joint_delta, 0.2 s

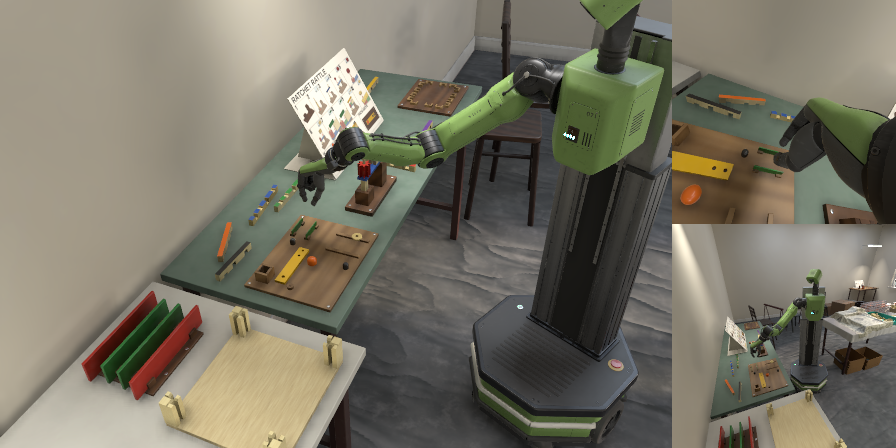R joints 32 37 86 -94 68, 577 -504 125, 21 -1 -98, 21 -98 5, 5, tips 15 32 125, 16 61 125, 6 44 74, -10 40 66. Torso joints 632. Base. Camera 1436 638 1131, -51 -61 -61, -75 66 -5

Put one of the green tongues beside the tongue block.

R509489454532430501t500500500i499501500m500500500r500500500 B500500500
